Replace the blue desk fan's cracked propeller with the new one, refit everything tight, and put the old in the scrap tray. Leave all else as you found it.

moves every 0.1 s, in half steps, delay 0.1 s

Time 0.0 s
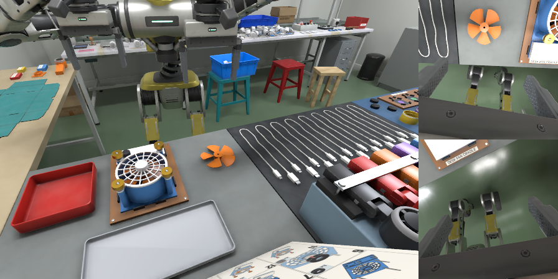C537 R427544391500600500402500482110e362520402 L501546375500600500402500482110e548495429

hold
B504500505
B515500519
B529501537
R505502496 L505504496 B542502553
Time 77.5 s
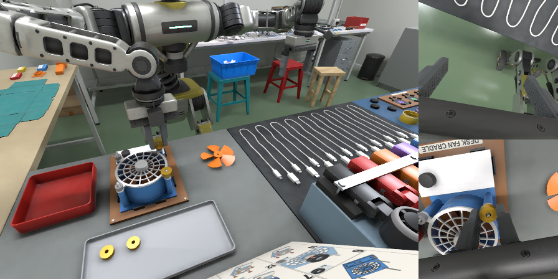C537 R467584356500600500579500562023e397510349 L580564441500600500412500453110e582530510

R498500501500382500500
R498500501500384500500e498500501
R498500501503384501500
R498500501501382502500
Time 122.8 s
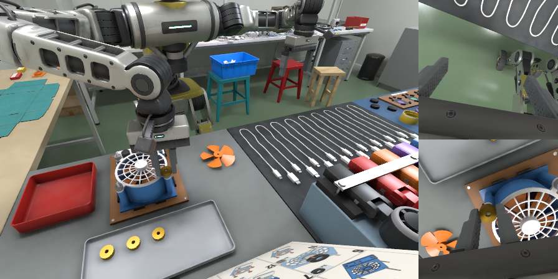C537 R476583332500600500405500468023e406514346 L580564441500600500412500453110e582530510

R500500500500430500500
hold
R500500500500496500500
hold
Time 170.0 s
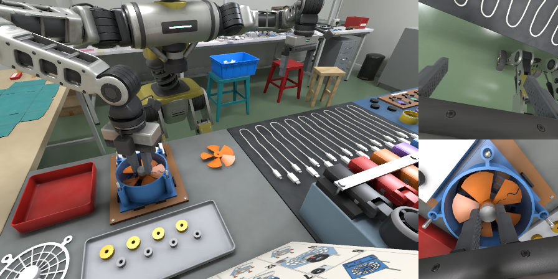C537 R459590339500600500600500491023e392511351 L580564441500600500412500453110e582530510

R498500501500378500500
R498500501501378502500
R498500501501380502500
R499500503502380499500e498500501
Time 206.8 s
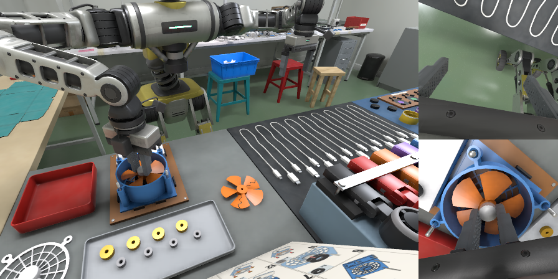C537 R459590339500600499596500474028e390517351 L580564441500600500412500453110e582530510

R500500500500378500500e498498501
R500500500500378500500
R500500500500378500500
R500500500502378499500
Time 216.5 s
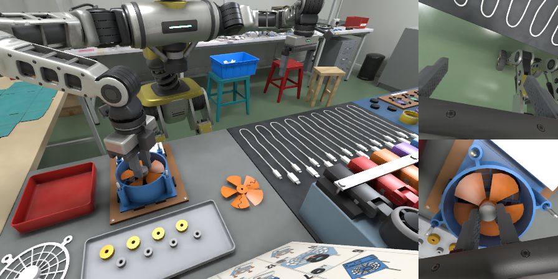C537 R459590339501600500546500589024e390518351 L580565441500600500412500453110e582530511

R495500504501600502500
R495500504501584502500
R498500505501578502500
R498500505501576502500
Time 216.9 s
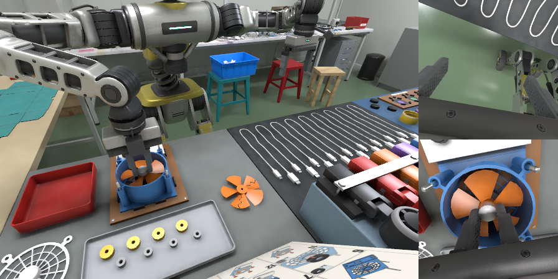C537 R459590339501600499594500535024e390517351 L580564441500600500412500453110e582530510

R498500505503574501500e502496499
R498500505503574501500
R498500505501576502500
R498500505501570502500
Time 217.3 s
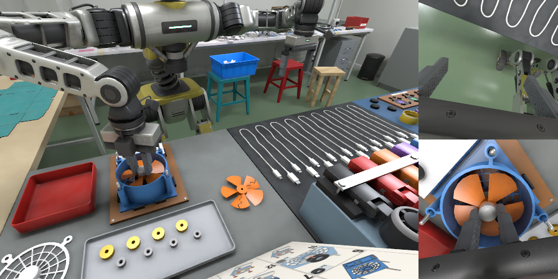C537 R459590339500600499598500479024e390517351 L580564441500600500412500453110e582530510

R500500504501544502500
hold
R500500504502502499500
hold
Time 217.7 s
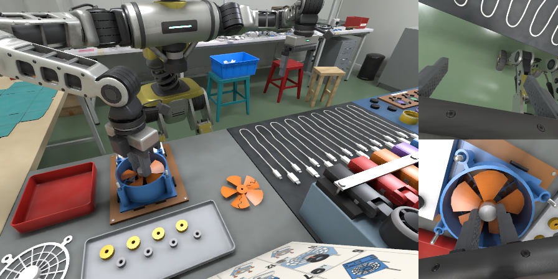C537 R459590339500600499585500448024e390518351 L580564441500600500412500453110e582530511

hold
R500500504501510502500
R500500504501522502500
R500500504502530499500
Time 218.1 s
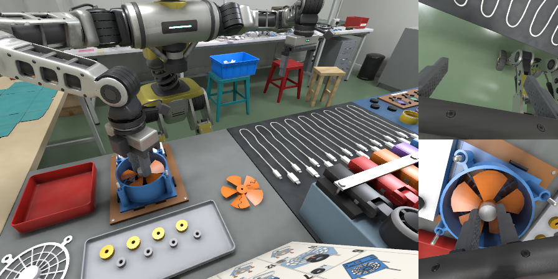C537 R459590339500600499583500445024e390518351 L580564441500600500412500453110e582530511

R500500504502536499500
R500500504501538502500e502494499
R500500504501536502500
R502500504502522499500
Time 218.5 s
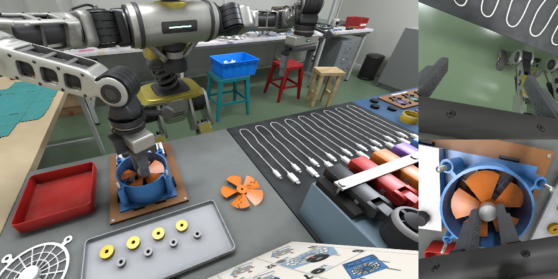C537 R459590339500600499567500426024e390517351 L580564441500600500412500453110e582530511

hold
hold
R502500504500510500500
R502500504500524500500
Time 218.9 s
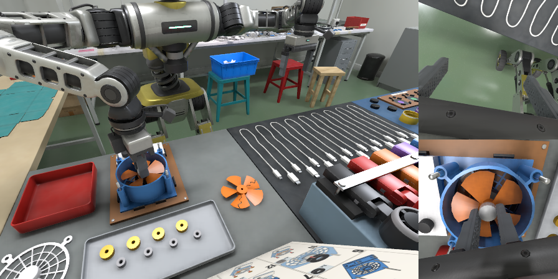C537 R459590339500600500559500419024e390517351 L580564441500600500412500453110e582530510

R502500504502532499500
R502500504502536499500
R502500504500538500500
R502500504500536500500
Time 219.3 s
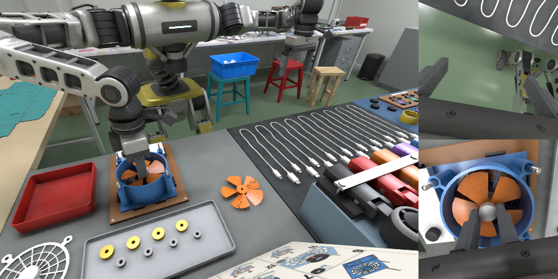C537 R459590339500600500540500408024e390518351 L580564441500600500412500453110e582530510

R499500503500524500500
hold
hold
R499500503503512501500
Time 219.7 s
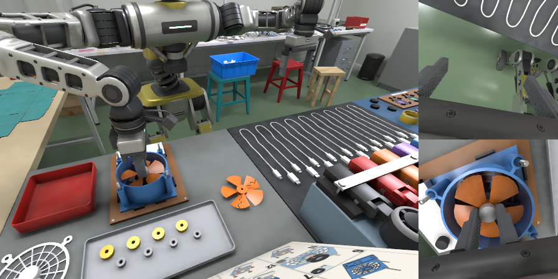C537 R459590339500600499524499403023e390518351 L580564441500600500412500453110e582530511

R499500503503524501500e500490500
R498500501500524500500
R496500502500518500500
R496500502501512502500
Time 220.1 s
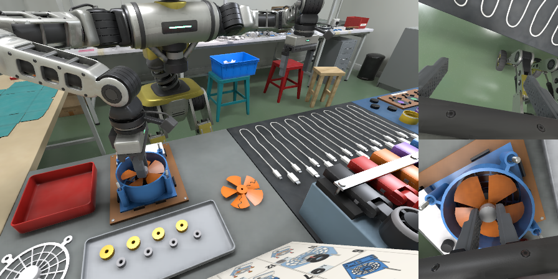C537 R459590339500600500512500401023e390517351 L580564441500600500412500453110e582530510

hold
R499500503
hold
R499500503500502500515
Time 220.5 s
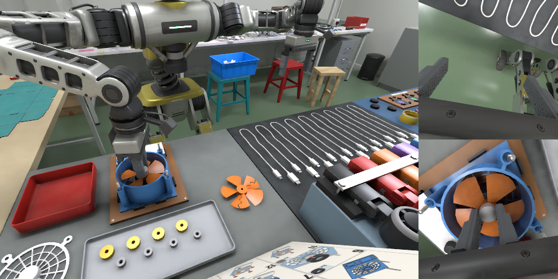C537 R459590339500600500508500400023e390517351 L580564441500600500412500453110e582530510

hold
hold
hold
R499496498500498500500
R499474498500494500500
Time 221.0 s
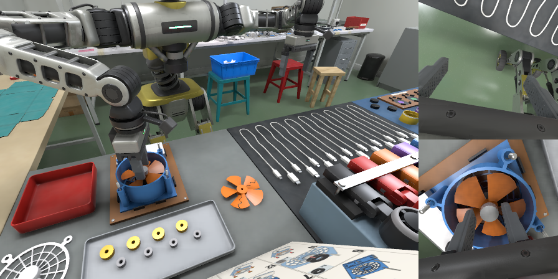C537 R459590340500600500507500400038e390517351 L580564441500600500412500453110e582530510

R496454495500492500500
R482452475502490499500
R462460449502490499500
R446474428500490500500
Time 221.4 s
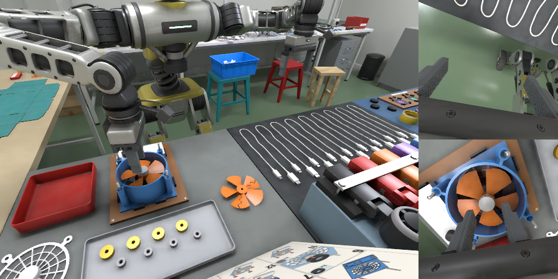C537 R456582336500600500513500401038e386515353 L580564441500600500412500453110e582530510

R437486414500490500500
R433496410500490500500
R432502408500490500500
R432506408498490501500
